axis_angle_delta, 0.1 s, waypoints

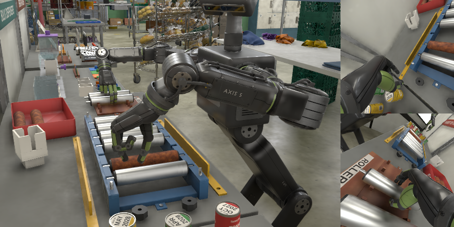R 386 -489 976, -1 6 -100, -1 100 6, 49, tips 16 15 124, 24 79 125, 6 79 125, -10 40 66, -22 39 60. L 482 441 1115, 0 0 -100, -87 49 0, 10, tips 15 -29 124, 15 -64 125, 6 -44 74, -10 -41 66, -22 -39 60. Base. Camera 623 1147 1457, -29 -90 -32, -95 31 0

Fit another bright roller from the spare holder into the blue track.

right position: 0.0 0.0 0.0; rotation: -0.04 -0.99 -0.11 0.1; gripper: 5.0; thumb: 0.0 0.0 0.1; index: 0.0 0.0 0.0; middle: 0.0 -0.1 0.0; ring: 0.0 0.0 0.0; little: 0.0 0.0 0.0
left position: 0.0 0.1 0.0; rotation: -0.45 -0.15 0.88 0.5; gripper: 1.0; thumb: 0.0 0.0 0.0; index: 0.0 0.0 0.0; middle: 0.0 0.0 0.0; ring: 0.0 0.0 -0.1; little: 0.0 0.0 0.0
base: 0.0 0.0 0.0
